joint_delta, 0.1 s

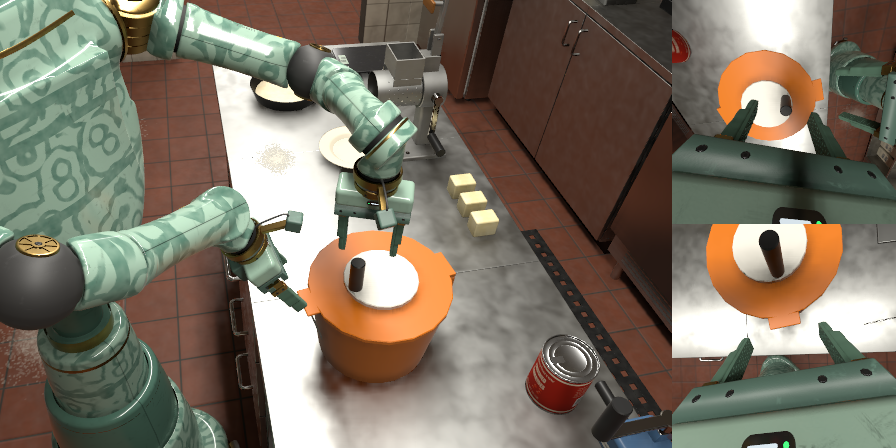R joints 85 -6 -114 88 -138 55 -136, 390 168 1144, 30 40 -86, 81 -59 1, 92. L joints 66 37 -59 88 118 -132 25, 495 237 1239, 0 0 -100, -91 -40 0, 70. Torso joints 599. Camera 765 -359 1905, -35 63 -69, 85 53 5

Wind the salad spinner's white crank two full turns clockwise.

done
